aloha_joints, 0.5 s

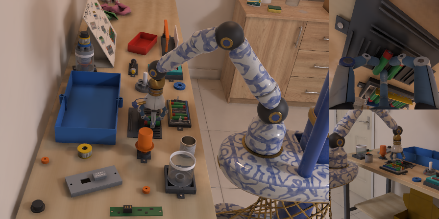R joints 3 32 -19 107 15 43 59, 490 -140 11, 1 0 -100, 1 -100 0, 26, tips 0 -20 132, 18 10 132, -19 10 132. Torso joints 445. Base. Camera 574 1213 994, -8 -83 -56, -100 3 9
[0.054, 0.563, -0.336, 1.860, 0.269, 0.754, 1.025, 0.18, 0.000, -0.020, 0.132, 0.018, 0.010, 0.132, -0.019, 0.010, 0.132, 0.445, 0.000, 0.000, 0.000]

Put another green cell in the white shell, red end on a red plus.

[0.052, 0.535, -0.339, 1.853, 0.252, 0.787, 1.012, 0.05, 0.000, -0.018, 0.131, 0.014, 0.008, 0.130, -0.015, 0.009, 0.130, 0.445, 0.000, 0.000, 0.000]
